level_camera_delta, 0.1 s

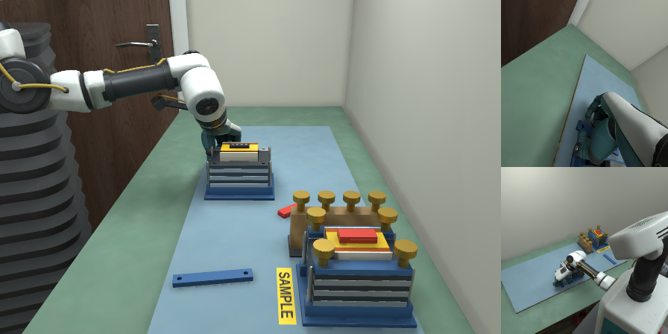R -83 379 850, 0 100 0, 22 0 97, 15, tips 17 26 106, 17 68 108, 6 44 74, -10 40 66, -22 39 60. Base. Camera 398, -1 41 91, 100 1 0

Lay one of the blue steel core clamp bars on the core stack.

R501507503500503500501t500499500i500500500m500500501r500500500l500500500 B500500500
